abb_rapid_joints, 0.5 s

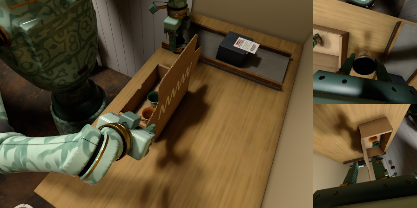R joints 84 35 -45 67 146 -118 -19, 597 -184 214, -5 74 -68, -100 -4 4, 37. L joints 121 48 -107 113 128 -99 94, 479 219 141, 7 1 -100, -3 100 1, 53. Torso joints 267. Base. Camera 766 -397 669, -31 50 -81, 85 52 0
T_ROB_R: MoveAbsJ [83.5,35.0,-44.9,67.3,146.4,-118.0,-18.7], vmax, fine, tool0;
T_ROB_R: g_MoveTo 36.5;
T_ROB_L: MoveAbsJ [120.8,48.4,-106.9,112.9,128.0,-98.6,94.3], vmax, fine, tool0;
T_ROB_L: g_MoveTo 52.7;
Set_torso [266.9];
Set_base [0.0,0.0,0.0];

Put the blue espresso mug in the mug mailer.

T_ROB_L: MoveAbsJ [119.2,35.3,-105.8,104.4,128.7,-96.4,97.8], vmax, fine, tool0;
T_ROB_L: g_MoveTo 41.6;
Set_base [-0.1,0.0,0.0];
